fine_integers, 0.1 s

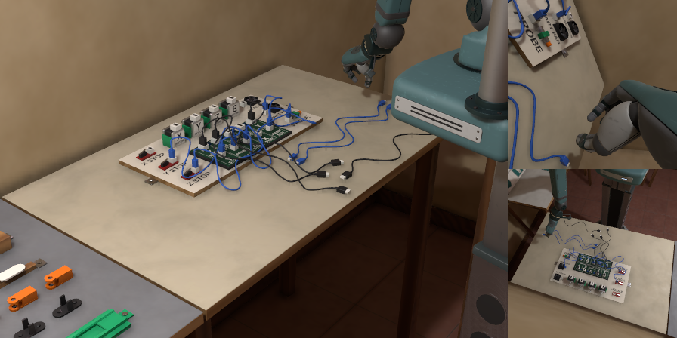R 584 -238 97, 11 -47 -88, 99 13 5, 14, tips 15 27 124, 15 67 125, 6 44 74. Base. Camera -654 1175 867, 67 -56 -49, -64 -76 -1
58408,-23794,9705,18002,20229,-4006,1357,1513,2697,12405,1506,6736,12544,629,4371,7441,0,0,0

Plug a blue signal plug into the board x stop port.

57428,-28813,6956,17658,19837,-4905,1368,1546,2632,12404,1487,6779,12533,619,4348,7495,-5,0,3
